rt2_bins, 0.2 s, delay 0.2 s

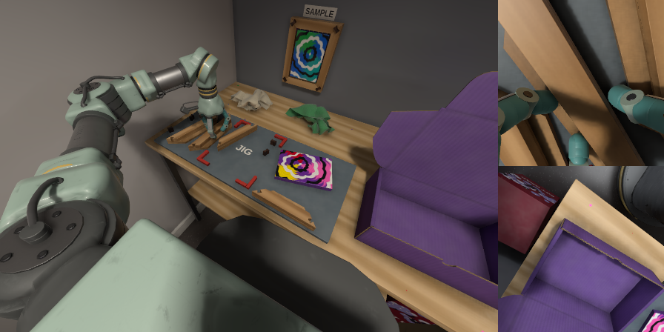R 318 -402 293, 0 0 -100, 0 100 0, 142, tips 0 -82 147, 71 41 147, -71 41 147. L 517 421 38, 0 1 -100, 10 100 1, 45, tips 0 34 147, 24 -16 146, -24 -16 146. Base. Head 29 50. Camera 92 37 491, 56 31 -77, 48 -88 0

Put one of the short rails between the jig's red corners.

0 128 128 128 128 128 128 0 128 128 128 128 128 128 128 128 128 128 128 132 128 128 128 158 128 128 127 128 128 128 128 128 128 128 128 128 128 128
